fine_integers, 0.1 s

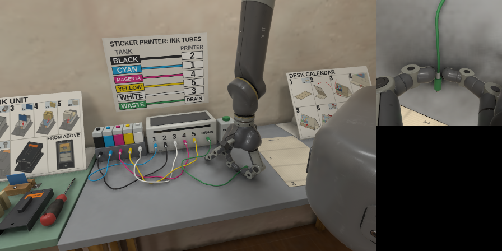R 425 -182 4, 4 -1 -100, 100 -9 4, 10, tips 0 -18 158, 30 122 159, 0 15 160, -30 125 157. Base. Camera 122 332 405, 67 -64 -36, -71 -71 -6
42526,-18222,438,22916,21035,339,972,0,-1798,15786,3034,12197,15948,0,1504,16044,-3034,12465,15692,0,0,0

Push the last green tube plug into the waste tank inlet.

42502,-18199,390,22910,21032,343,227,0,-1501,15785,3034,12466,15700,0,940,16047,-3034,12545,15657,3,-2,-2
